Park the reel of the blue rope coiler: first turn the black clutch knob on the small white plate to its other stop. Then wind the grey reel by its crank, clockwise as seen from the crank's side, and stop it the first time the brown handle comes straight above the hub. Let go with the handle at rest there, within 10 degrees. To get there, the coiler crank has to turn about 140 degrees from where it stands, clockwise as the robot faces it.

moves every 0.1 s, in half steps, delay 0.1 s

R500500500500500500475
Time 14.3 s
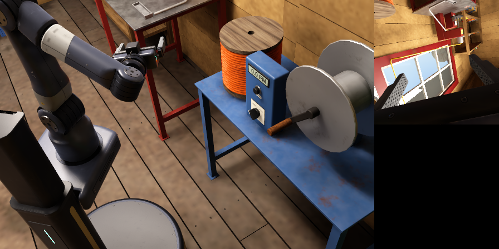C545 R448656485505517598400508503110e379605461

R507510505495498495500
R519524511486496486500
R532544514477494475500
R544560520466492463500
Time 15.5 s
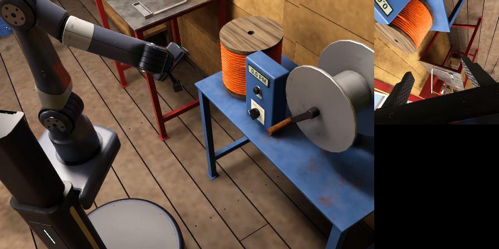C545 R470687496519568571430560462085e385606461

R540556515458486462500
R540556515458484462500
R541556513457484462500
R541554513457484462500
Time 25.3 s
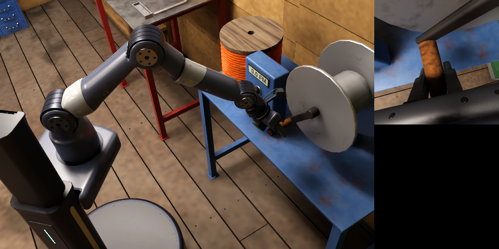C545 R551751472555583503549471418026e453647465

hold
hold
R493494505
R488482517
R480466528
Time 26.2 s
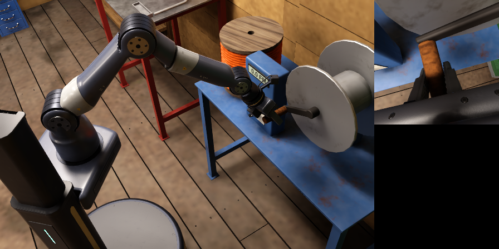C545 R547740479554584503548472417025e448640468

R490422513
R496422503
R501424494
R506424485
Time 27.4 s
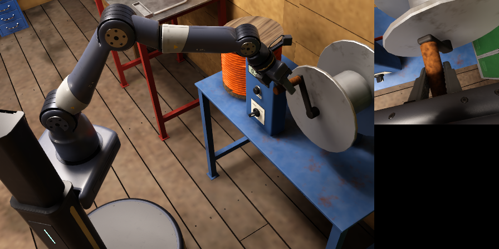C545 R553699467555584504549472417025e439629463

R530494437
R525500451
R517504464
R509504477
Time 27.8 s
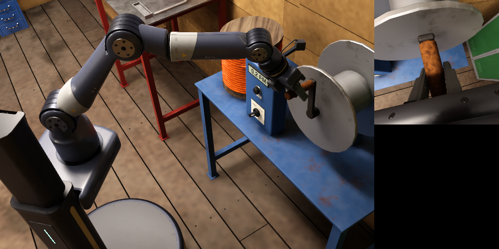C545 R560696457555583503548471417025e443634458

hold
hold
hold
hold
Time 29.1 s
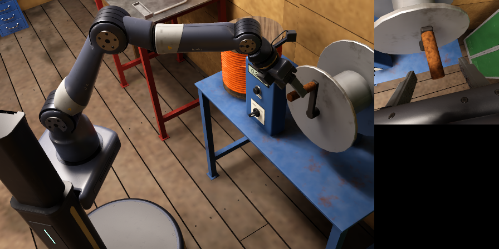C545 R550684453556583503549471418079e434626457

R432454479
R444464483
R457476486
R477488493
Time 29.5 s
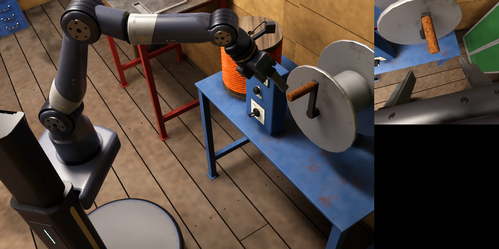C545 R538675449556583503549471418079e421617456

hold
hold
R500498500
hold
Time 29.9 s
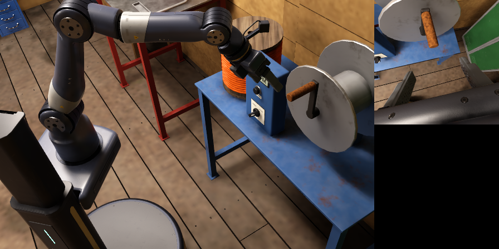C545 R534673447555583503549471418079e418615456

hold
hold
hold
hold
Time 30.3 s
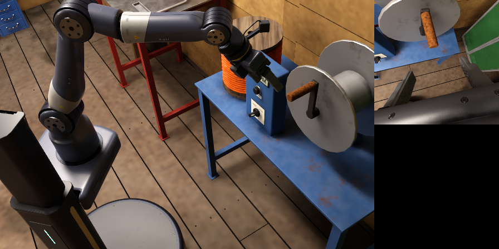C545 R534673447555583503549471418079e418615456

hold
hold
hold
hold
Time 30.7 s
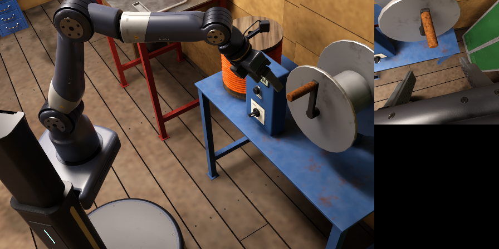C545 R534673447555583503549471418079e418615456

done
